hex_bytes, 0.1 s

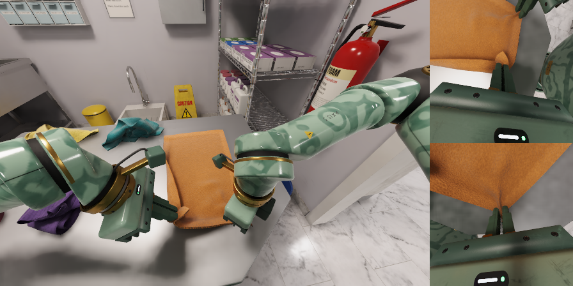R 65 362 139, -1 100 1, 57 0 82, 7. L -94 314 128, 46 88 11, 23 0 -97, 3. Base. Head -10 42. Camera 1218, 0 67 74, 100 0 0

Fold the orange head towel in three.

800800800800800800EE1800800800800800800FCF800800800800800
